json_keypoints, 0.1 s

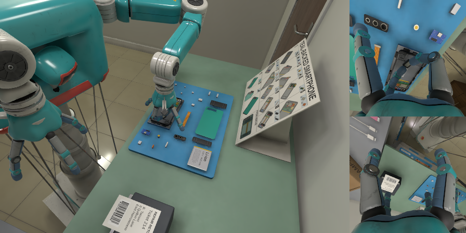R 356 -150 223, 0 0 -100, 0 100 0, 126, tips 0 -73 123, 72 0 123, 0 72 123, -72 0 123. L 369 209 52, 0 0 -100, -12 -99 0, 13, tips 0 13 111, 90 0 114, 0 -13 111, -89 0 114. Camera 692 -221 592, -38 60 -70, 81 59 6
{"right": {"points": [356.1, -149.8, 343.3, 355.8, -222.8, 223.3, 356.0, -76.7, 223.3], "thumb": [0.0, -72.6, 123.2], "index": [72.4, 0.0, 123.3], "middle": [0.0, 72.4, 123.3], "ring": [-72.4, 0.0, 123.3]}, "left": {"points": [368.9, 209.3, 171.7, 367.3, 193.0, 51.6, 371.2, 226.0, 51.7], "thumb": [0.0, 13.3, 111.1], "index": [90.1, 0.0, 113.7], "middle": [0.0, -13.3, 110.7], "ring": [-89.5, 0.0, 113.5]}}

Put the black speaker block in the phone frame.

{"right": {"points": [355.9, -149.8, 343.3, 355.6, -222.9, 223.3, 355.9, -76.8, 223.3]}, "left": {"points": [353.9, 206.1, 168.9, 354.7, 191.3, 48.9, 353.6, 221.4, 48.9], "thumb": [0.0, 12.6, 110.1], "index": [90.0, 0.0, 113.8], "middle": [0.0, -11.6, 109.8], "ring": [-89.6, 0.0, 113.4]}}
